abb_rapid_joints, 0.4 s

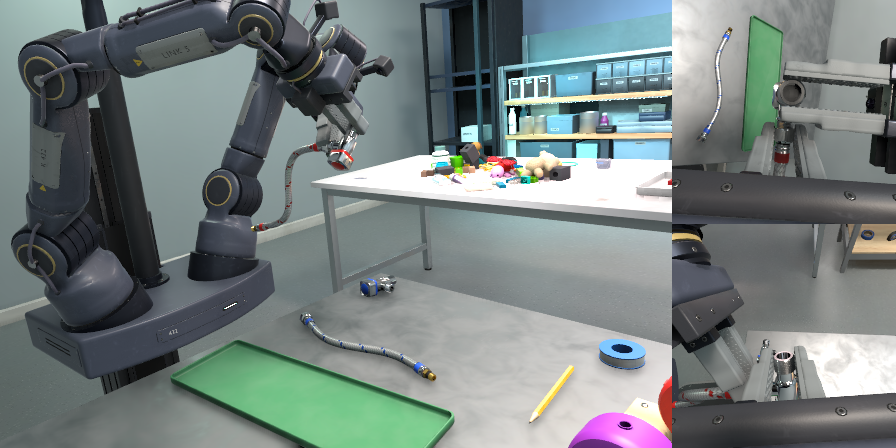R joints -26 39 -2 53 24 78 -69, 540 80 328, 0 71 -71, 100 0 0, 20. L joints 17 14 37 91 11 51 17, 500 63 303, 34 -67 -66, 0 -70 71, 19. Torso joints 444. Camera 1044 -550 380, -64 72 -24, 76 64 -11
T_ROB_R: MoveAbsJ [-25.9,39.2,-1.9,52.9,24.3,77.8,-68.6], vmax, fine, tool0;
T_ROB_R: g_MoveTo 20.0;
T_ROB_L: MoveAbsJ [17.2,13.8,37.2,90.9,10.5,51.3,16.8], vmax, fine, tool0;
T_ROB_L: g_MoveTo 18.5;
Set_torso [443.5];

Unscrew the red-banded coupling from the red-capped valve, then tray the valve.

T_ROB_R: MoveAbsJ [-14.2,35.1,5.2,66.6,43.7,68.5,-84.9], vmax, fine, tool0;
T_ROB_R: g_MoveTo 0.0;
T_ROB_L: MoveAbsJ [33.4,16.0,45.0,98.9,40.1,46.4,-6.5], vmax, fine, tool0;
T_ROB_L: g_MoveTo 0.0;
